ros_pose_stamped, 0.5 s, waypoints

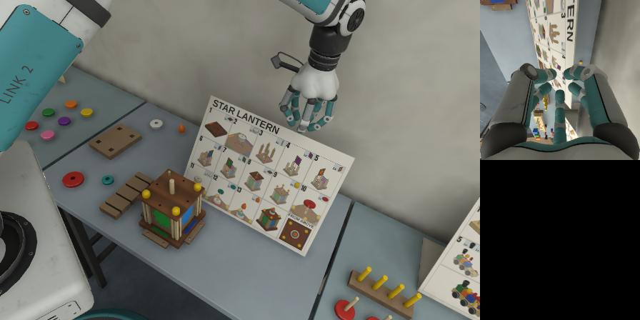R 693 20 325, 1 0 -100, 85 -53 1, 30, tips 0 -23 147, 22 -7 146, 14 18 147, -13 18 146, -22 -7 146. Base. Camera 182 -323 755, 50 51 -70, 80 -59 13
pose: {position: {x: 0.6933, y: 0.0198, z: 0.3251}, orientation: {x: 0.874, y: 0.486, z: 0.004, w: 0.002}}
gripper: {position: 0.0295}
thumb: {thumb_x: 0.0000, thumb_y: -0.0229, thumb_z: 0.1465}
index: {index_x: 0.0219, index_y: -0.0071, index_z: 0.1463}
middle: {middle_x: 0.0136, middle_y: 0.0184, middle_z: 0.1465}
ring: {ring_x: -0.0132, ring_y: 0.0182, ring_z: 0.1465}
little: {little_x: -0.0219, little_y: -0.0072, little_z: 0.1465}
base: {forward: 0.0000, left: 0.0000, turn_left: 0.000}

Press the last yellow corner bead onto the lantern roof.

pose: {position: {x: 0.6965, y: 0.0180, z: 0.3231}, orientation: {x: 0.874, y: 0.486, z: 0.003, w: 0.001}}
index: {index_x: 0.0220, index_y: -0.0072, index_z: 0.1463}
middle: {middle_x: 0.0131, middle_y: 0.0180, middle_z: 0.1465}
ring: {ring_x: -0.0127, ring_y: 0.0176, ring_z: 0.1464}
little: {little_x: -0.0218, little_y: -0.0075, little_z: 0.1464}
base: {forward: 0.0776, left: -0.0569, turn_left: 0.000}
